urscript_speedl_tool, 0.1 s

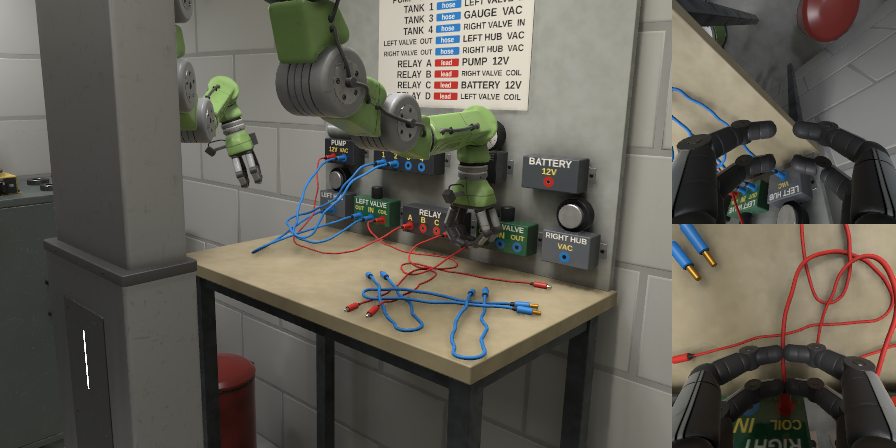R 288 336 1304, 3 100 2, -69 1 73, 0, tips 18 -8 131, 18 7 132, -18 8 131, -18 -8 131. L -220 262 1675, 30 95 1, -6 0 100, 14, tips 19 15 131, 18 -15 130, -18 -15 131, -18 15 130. Base. Camera 395, 0 21 98, 100 0 0

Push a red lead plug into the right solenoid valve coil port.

speedl(in_tool([0.007, -0.002, -0.014, 0.00, 0.00, 0.00]), a=5) # right
rq_move(242) # right
set_thumb([0.000, -0.071, 0.030]) # right
set_index([0.000, 0.101, 0.040]) # right
set_middle([0.000, 0.090, 0.040]) # right
set_ring([0.000, -0.090, 0.040]) # right
speedl(in_tool([0.000, 0.000, 0.000, 0.00, 0.00, 0.00]), a=5) # left
rq_move(227) # left
set_thumb([0.000, 0.000, 0.000]) # left
set_index([0.000, 0.000, 0.000]) # left
set_middle([0.000, 0.000, 0.000]) # left
set_ring([0.000, 0.000, 0.000]) # left
set_base([0.000, 0.000, 0.00])
